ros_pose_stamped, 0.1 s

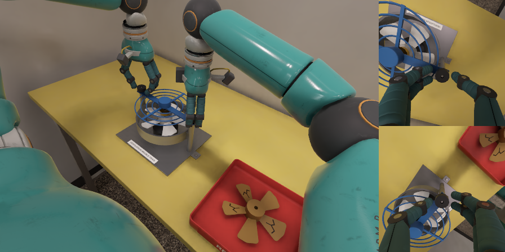R 444 144 142, 0 0 -100, -73 -68 0, 35, tips 0 -26 146, 12 25 147, -12 25 147. L 441 343 142, 1 0 -100, -34 94 0, 35, tips 0 27 145, 12 -25 147, -12 -25 147. Base. Camera 111 -101 488, 58 44 -68, 65 -76 7
right_pose: {position: {x: 0.4440, y: 0.1442, z: 0.1424}, orientation: {x: -0.917, y: 0.399, z: 0.001, w: 0.002}}
right_gripper: {position: 0.0347}
right_thumb: {thumb_x: 0.0000, thumb_y: -0.0265, thumb_z: 0.1457}
right_index: {index_x: 0.0115, index_y: 0.0254, index_z: 0.1466}
right_middle: {middle_x: -0.0115, middle_y: 0.0251, middle_z: 0.1468}
left_pose: {position: {x: 0.4406, y: 0.3429, z: 0.1421}, orientation: {x: -0.170, y: 0.985, z: 0.000, w: 0.003}}
left_gripper: {position: 0.0351}
left_thumb: {thumb_x: 0.0000, thumb_y: 0.0269, thumb_z: 0.1453}
left_index: {index_x: 0.0115, index_y: -0.0255, index_z: 0.1467}
left_middle: {middle_x: -0.0115, middle_y: -0.0251, middle_z: 0.1469}
base: {forward: 0.0000, left: 0.0000, turn_left: 0.000}

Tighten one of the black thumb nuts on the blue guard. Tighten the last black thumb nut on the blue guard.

right_pose: {position: {x: 0.4439, y: 0.1443, z: 0.1426}, orientation: {x: -0.916, y: 0.400, z: 0.001, w: 0.002}}
right_gripper: {position: 0.0290}
right_thumb: {thumb_x: 0.0000, thumb_y: -0.0215, thumb_z: 0.1457}
right_index: {index_x: 0.0115, index_y: 0.0214, index_z: 0.1466}
right_middle: {middle_x: -0.0115, middle_y: 0.0201, middle_z: 0.1468}
left_pose: {position: {x: 0.4405, y: 0.3429, z: 0.1422}, orientation: {x: -0.169, y: 0.986, z: 0.000, w: 0.003}}
left_gripper: {position: 0.0297}
left_thumb: {thumb_x: 0.0000, thumb_y: 0.0229, thumb_z: 0.1453}
left_index: {index_x: 0.0115, index_y: -0.0205, index_z: 0.1467}
left_middle: {middle_x: -0.0115, middle_y: -0.0201, middle_z: 0.1469}
